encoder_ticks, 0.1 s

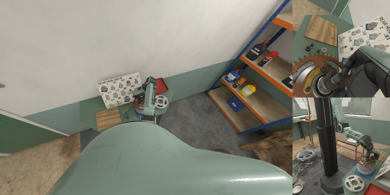R joints 19 26 67 32 -93 -87, 622 -82 141, -3 -8 -100, 35 93 -9, 4, tips 22 39 129, 24 74 131, 8 52 89, -14 48 79. Torso joints 826. Base. Head -14 58. Camera 96 -17 993, 52 -13 -84, -24 -97 0
2269,2349,2816,2412,990,1060,4,22,39,129,24,74,131,8,52,89,-14,48,79,826,0,0,2048,1890,2704

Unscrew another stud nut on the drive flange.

2269,2347,2819,2413,990,1058,4,22,39,129,23,73,131,8,52,89,-14,48,79,826,0,0,2048,1890,2704
